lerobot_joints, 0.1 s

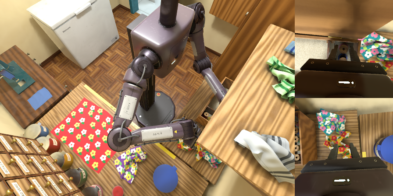R joints 59 69 -79 119 -54 -38 125, 488 -257 1014, 50 0 -87, 0 -100 0, 37. L joints 33 -9 -32 62 9 -75 25, 639 -16 953, 38 0 -92, 0 -100 0, 36. Torso joints 878. Base. Camera 341 -485 1879, -28 31 -91, 79 62 -4
{"right_j1.pos": 59.3, "right_j2.pos": 68.9, "right_j3.pos": -78.9, "right_j4.pos": 119.1, "right_j5.pos": -53.8, "right_j6.pos": -38.3, "right_j7.pos": 125.0, "right_grip.pos": 33, "left_j1.pos": 32.8, "left_j2.pos": -9.1, "left_j3.pos": -31.9, "left_j4.pos": 61.7, "left_j5.pos": 8.5, "left_j6.pos": -74.8, "left_j7.pos": 24.6, "left_grip.pos": 33, "t1.pos": 877.5, "forward.pos": 0.0, "left.pos": 0.0, "turn_left.pos": 0.0}

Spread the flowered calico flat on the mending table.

{"right_j1.pos": 59.3, "right_j2.pos": 68.9, "right_j3.pos": -78.9, "right_j4.pos": 119.1, "right_j5.pos": -53.8, "right_j6.pos": -38.4, "right_j7.pos": 125.0, "right_grip.pos": 33, "left_j1.pos": 32.7, "left_j2.pos": -8.3, "left_j3.pos": -31.7, "left_j4.pos": 66.7, "left_j5.pos": 8.7, "left_j6.pos": -79.4, "left_j7.pos": 24.0, "left_grip.pos": 33, "t1.pos": 877.5, "forward.pos": 0.0, "left.pos": 0.0, "turn_left.pos": 0.0}
